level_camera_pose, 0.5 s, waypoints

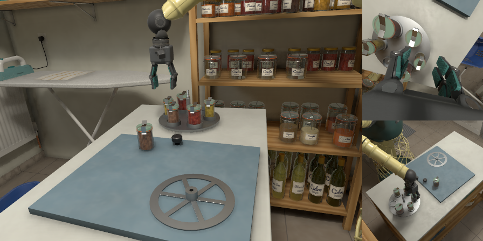R -82 242 1005, 0 100 0, -97 -1 23, 63. Base. Camera 410, -2 37 93, 100 6 0
R480560501500600500403499523063 B500500500

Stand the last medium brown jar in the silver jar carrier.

R469564452500600500400500500063
